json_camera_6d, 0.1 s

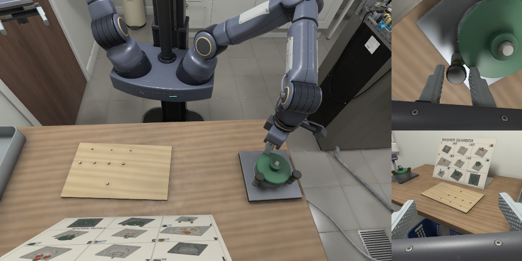R -540 -332 698, 57 75 -34, -81 44 -40, 110. L 239 49 708, -5 57 82, -59 65 -48, 32. Base. Camera 1543, 5 -57 -82
{"right": {"position": [-0.540, -0.332, 0.698], "rotation": [0.152, -0.501, -0.852, -0.806, 0.436, -0.400], "gripper": 0.110}, "left": {"position": [0.239, 0.049, 0.708], "rotation": [0.807, 0.508, -0.301, -0.588, 0.649, -0.482], "gripper": 0.032}, "base": [0.000, 0.000, 0.000]}

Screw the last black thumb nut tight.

{"right": {"position": [-0.539, -0.332, 0.698], "rotation": [0.152, -0.501, -0.852, -0.806, 0.436, -0.400], "gripper": 0.110}, "left": {"position": [0.239, 0.048, 0.708], "rotation": [0.819, 0.495, -0.291, -0.572, 0.660, -0.487], "gripper": 0.000}, "base": [0.000, 0.000, 0.000]}
